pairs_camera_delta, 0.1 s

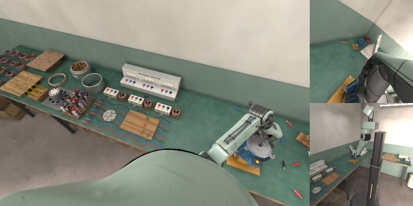R 593 181 784, 4 59 81, 98 11 -13, 5, tips 22 39 128, 24 74 130, 8 52 89, -13 48 79. Base. Head 19 54. Camera 923, 0 -58 -81

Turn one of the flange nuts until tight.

position x=+0 y=+0 z=+0 rotation rx=+0.1 ry=+0.2 rz=+0.1 grip=-2 thumb thumb_x=+1 thumb_y=+3 thumb_z=+0 index index_x=+0 index_y=-3 index_z=+0 middle middle_x=-1 middle_y=+0 middle_z=+0 ring ring_x=+0 ring_y=+0 ring_z=+0 | base forward=+0 left=+0 turn_left=+0.0 | head pan=-0.2 tilt=+0.0
